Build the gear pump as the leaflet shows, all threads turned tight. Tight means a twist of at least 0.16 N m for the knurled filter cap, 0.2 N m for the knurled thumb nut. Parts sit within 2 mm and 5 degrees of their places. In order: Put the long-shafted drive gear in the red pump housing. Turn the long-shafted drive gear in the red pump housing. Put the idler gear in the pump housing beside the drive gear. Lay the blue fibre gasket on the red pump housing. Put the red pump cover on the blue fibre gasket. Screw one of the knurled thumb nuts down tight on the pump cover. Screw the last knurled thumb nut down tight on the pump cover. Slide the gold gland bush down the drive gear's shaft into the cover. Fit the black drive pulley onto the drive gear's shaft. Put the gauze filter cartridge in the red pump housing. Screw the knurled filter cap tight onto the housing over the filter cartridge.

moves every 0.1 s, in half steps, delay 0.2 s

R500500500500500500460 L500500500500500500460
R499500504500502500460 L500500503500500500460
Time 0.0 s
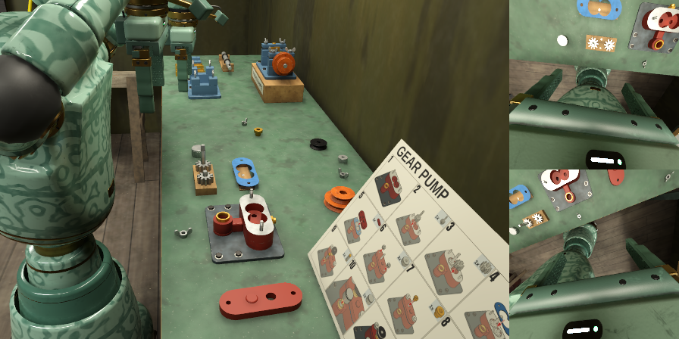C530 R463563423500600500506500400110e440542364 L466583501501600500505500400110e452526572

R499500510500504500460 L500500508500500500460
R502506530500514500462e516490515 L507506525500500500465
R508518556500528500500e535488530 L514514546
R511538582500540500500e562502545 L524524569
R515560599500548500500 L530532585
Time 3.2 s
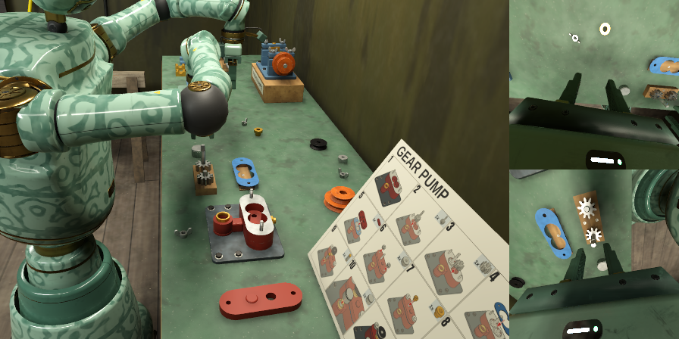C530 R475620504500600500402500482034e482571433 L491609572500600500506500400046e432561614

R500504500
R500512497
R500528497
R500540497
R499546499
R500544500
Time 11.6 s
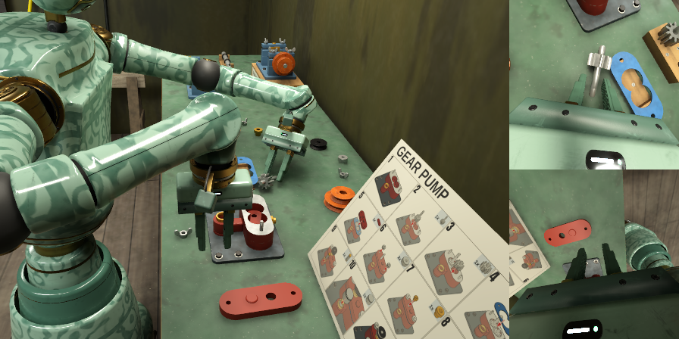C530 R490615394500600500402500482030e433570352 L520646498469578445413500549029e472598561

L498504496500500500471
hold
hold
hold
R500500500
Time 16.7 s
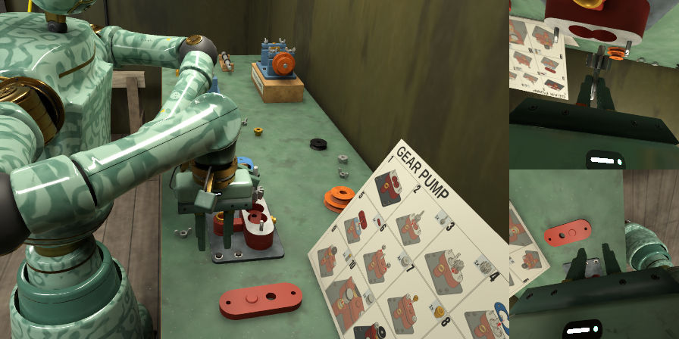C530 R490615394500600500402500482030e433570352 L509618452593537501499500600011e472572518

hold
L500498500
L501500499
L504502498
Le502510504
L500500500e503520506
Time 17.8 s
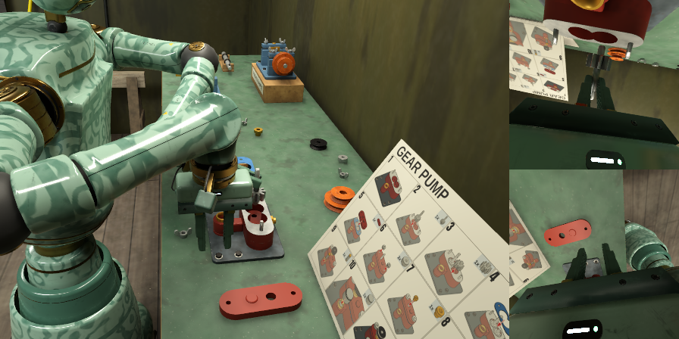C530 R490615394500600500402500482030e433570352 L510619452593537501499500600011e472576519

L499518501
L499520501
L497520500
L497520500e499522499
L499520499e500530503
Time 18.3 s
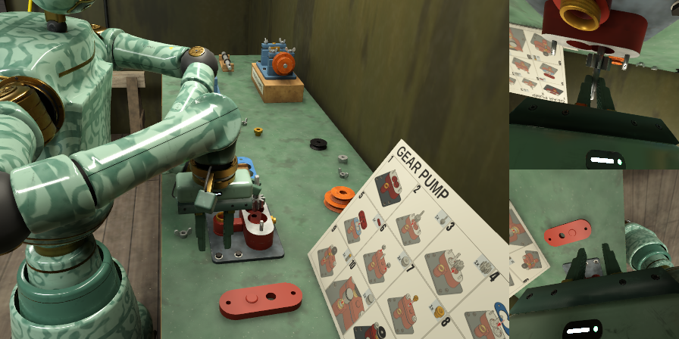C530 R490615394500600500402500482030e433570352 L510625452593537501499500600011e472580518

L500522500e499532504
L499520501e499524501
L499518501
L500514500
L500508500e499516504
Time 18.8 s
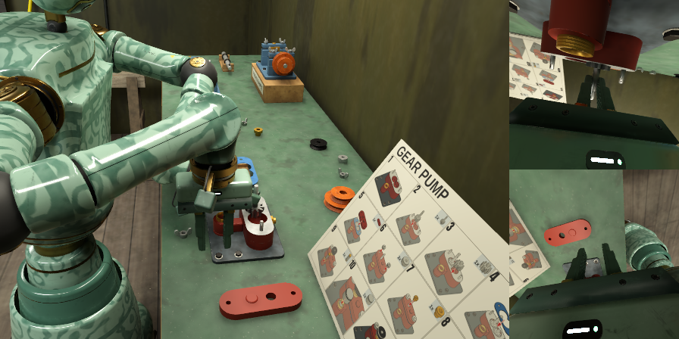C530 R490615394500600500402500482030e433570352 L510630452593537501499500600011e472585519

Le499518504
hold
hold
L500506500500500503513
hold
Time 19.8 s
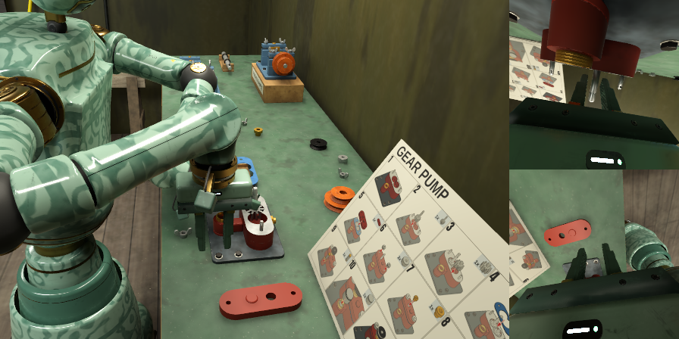C530 R490615394500600500402500482030e433570352 L510632452593537501499500600024e471589519

L500490500
L499478501
L499452501
L499428501500500500522
L499416510501494501500
L497416524500484506500
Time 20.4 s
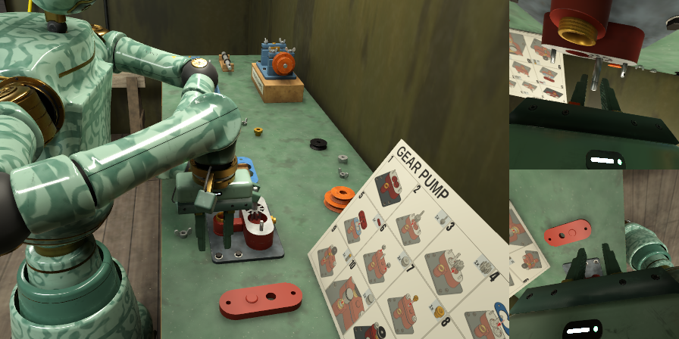C530 R490615394500600500402500482030e433570352 L510625452593537501499500600025e472586520

L496432548498468511500e503458503
L491452571496454516500e499422499
L487476587495442520500e488386492
L483490597494434521500e481386494
L482500598489430520500e480408501
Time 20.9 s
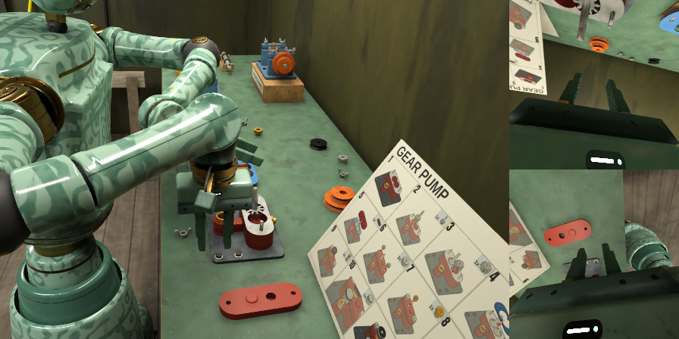C530 R490615394500600500402500482030e433570352 L508608466583548528468500595046e473567521

L482504598487432520500e486430512
L481504597484432518500e491448527
R499498501500500500504 L479504593482432516500
R500500506 L479504590481432515500
R505500515500502500500 L478504588478432512500
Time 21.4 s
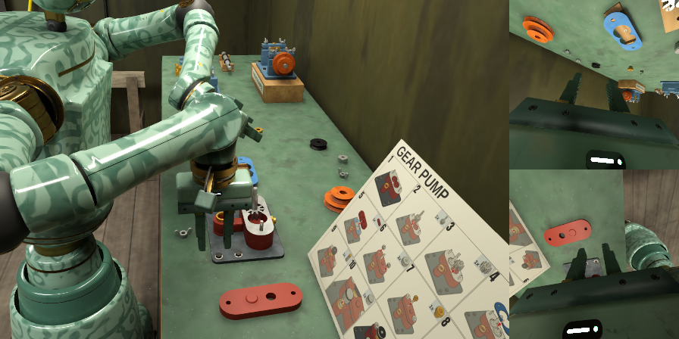C530 R490615394500600500402500482034e433570352 L504608491546566560420501560046e469549526

R511500541500504500500 L479504587478432509500
R519498567500504500500 L479504587476432508500
R526498587500506500500 L482506584475432504500
R530500599500508500500 L482504581476434499500e495490591
R530500605501508499500 L483504580477434498500e489494597
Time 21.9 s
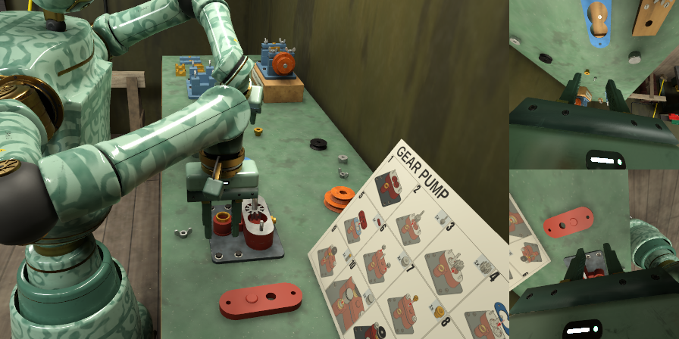C530 R493615404500600500401500485034e439569355 L499609511506580560400500510046e469543540

R532500606501508499500 L484502578477434495500e481494603
R530498605501508499500 L487500575477434492500
R529500604503508500500 L487502575478436491500
R529504598503508500500 L488502577481436488500
R527508588501506499500 L490502575484436485500
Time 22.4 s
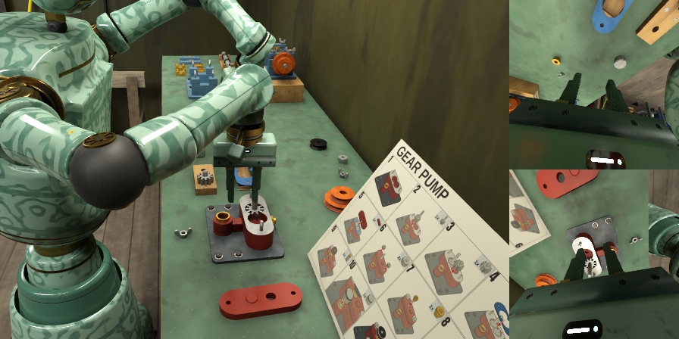C530 R502615432500600499400500492034e460567371 L496610532480591536413500451046e465541566

R521512569500506500500 L493500575485436484500
R514514549 L493500575487436482500e441526598
R508512529501502499500 L494500577489436479500e438534593
R503506514 L497502577492436479500e432530582
L497500574495440479500e434534570
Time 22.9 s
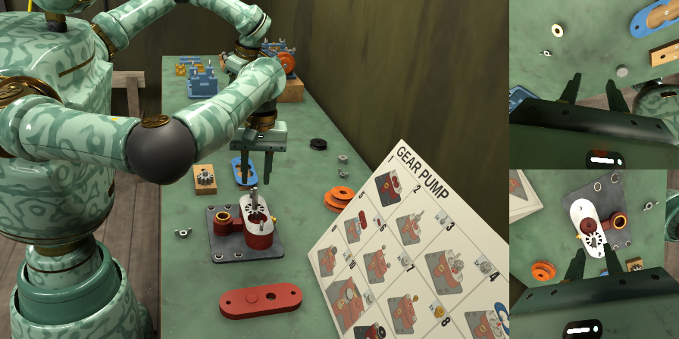C530 R508618451499600500400499497034e473569388 L494611555483598507461500408046e448546597

R500500500 L498500567498446479500e437530559
L498500555499456483500e452522540
L499500540500468489500
L499500524501482493500
L500498511503492497500
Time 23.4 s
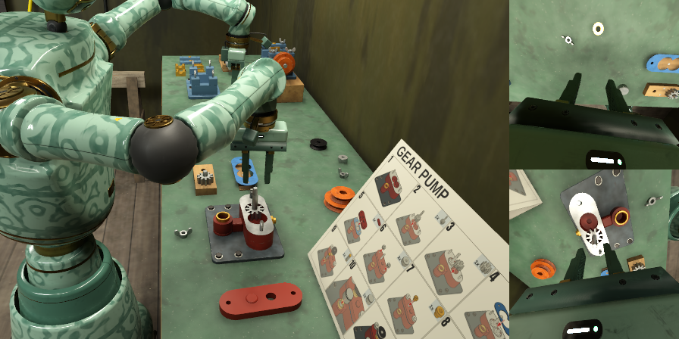C530 R508619452500600500400500497034e474569389 L494611570498600499503499400046e435551610

R499498499
hold
L499500501500500500500
hold
hold
R499504499 L499498499
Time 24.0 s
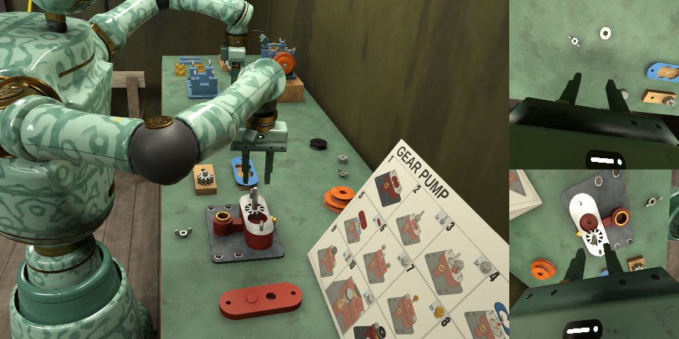C530 R508619452500600500400500497034e474569389 L494611573500600500509500400046e432553612

R497510500
R497524500
R499538501
R499544501
R497542500
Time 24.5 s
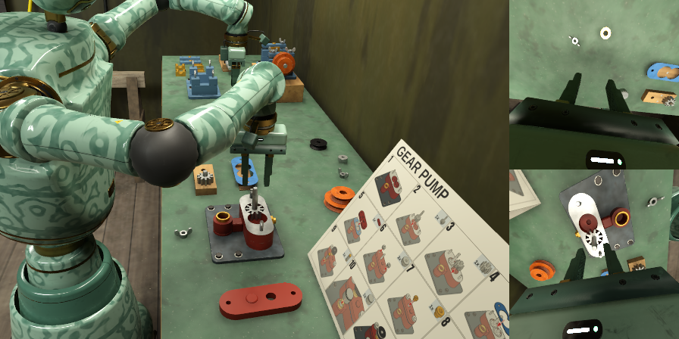C530 R508621452500600500400500497034e474570389 L494611572500600500509500400046e432552612

R499534499
R499524499
R500512500
R499506501
hold
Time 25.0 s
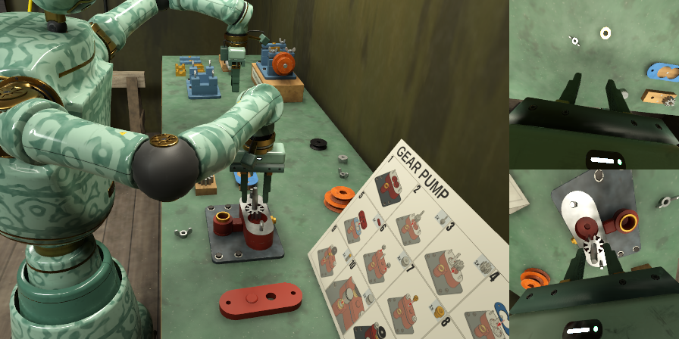C530 R508632452500600500400500497034e474576388 L494611572500600500509500400046e432552612

hold
R499498499500500500466
hold
hold
hold
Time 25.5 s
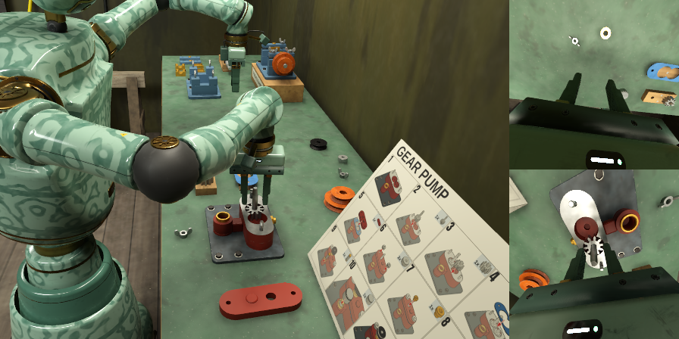C530 R508632452500600500400500497020e474577389 L494611572500600500509500400046e432552612

hold
hold
R497498500500540500500
R497498500500578500500
R497498500500596500500
R499498501501596501500
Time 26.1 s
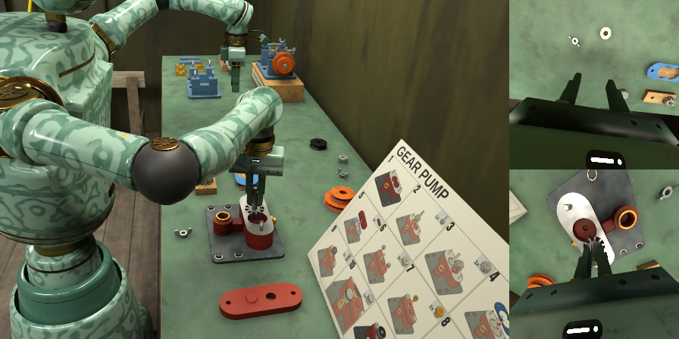C530 R508632452501600500403501525011e474578388 L494611572500600500509500400046e432552612

R500498500501596501500
R499498499500596500500
R499500499500598500500
R497500500500590500500
R499498501499556501500
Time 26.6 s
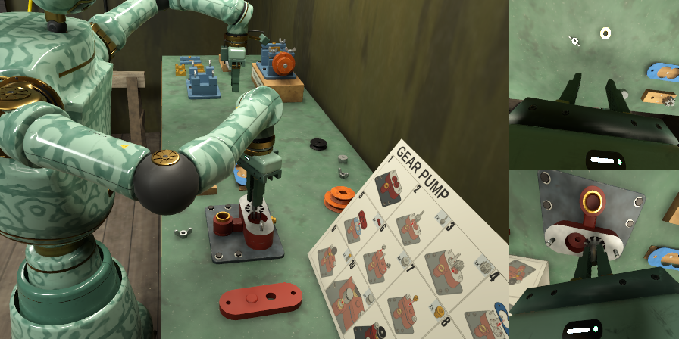C530 R508632452500600500458500591011e474583388 L494611572500600500509500400046e432552612

R500500500500520500500
R499498499500504500500
R499498499
hold
R500498500500500500513
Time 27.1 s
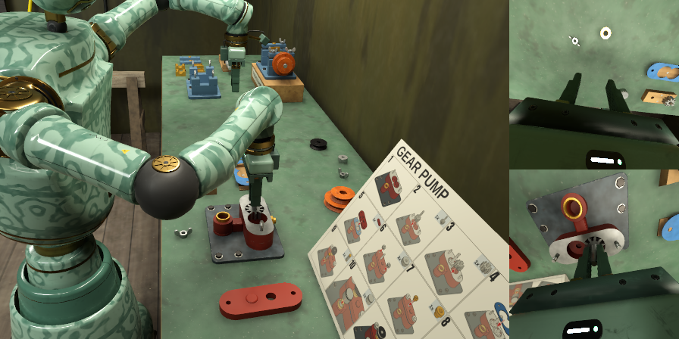C530 R508632452500600500482500598011e474584389 L494611572500600500509500400046e432552612

hold
hold
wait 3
R499492499
R499482499
R499460501
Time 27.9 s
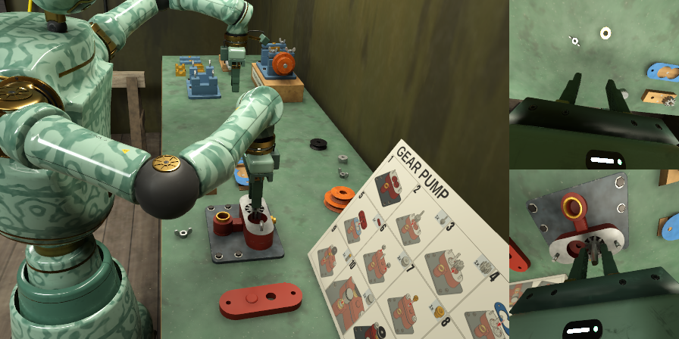C530 R508632452500600500482500598024e474584389 L494611572500600500509500400046e432553612

R497438503500500500506
R490428510
R481430520e508468515
R465448541
R450466560
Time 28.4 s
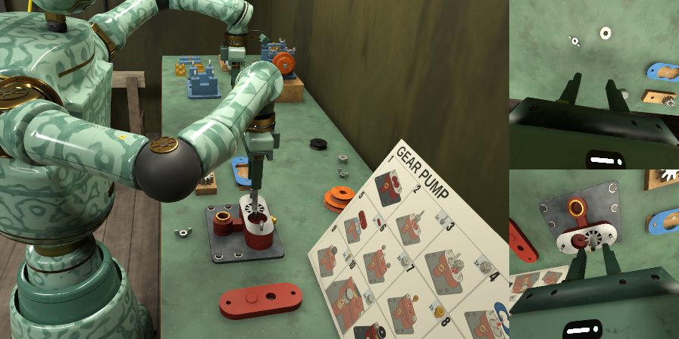C530 R506617454500600500483500598030e475576390 L494611572500600500509500400046e432552612

R440484570
R433498577
R432518579501500501500
R433534577
R439546571
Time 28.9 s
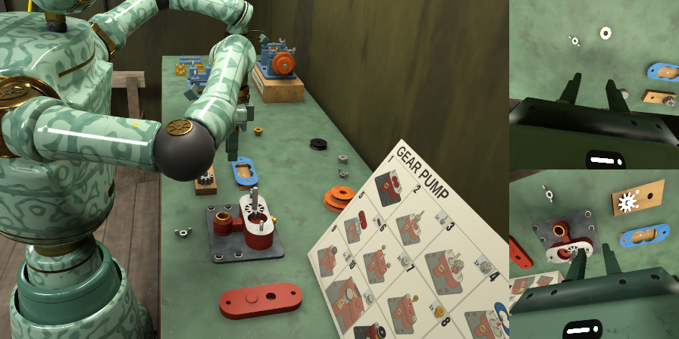C530 R491614472500600499483501598030e480576403 L494611572500600500509500400046e432552612

R443552564
R455546551
R467536535
R482522519
R492510509
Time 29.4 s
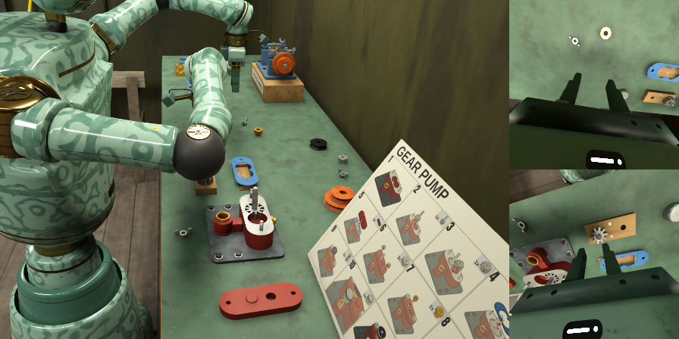C530 R478626487500600499483501598030e482585417 L494611573500600500509500400046e432552612

hold
hold
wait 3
R501506499
R501516499
R501530499
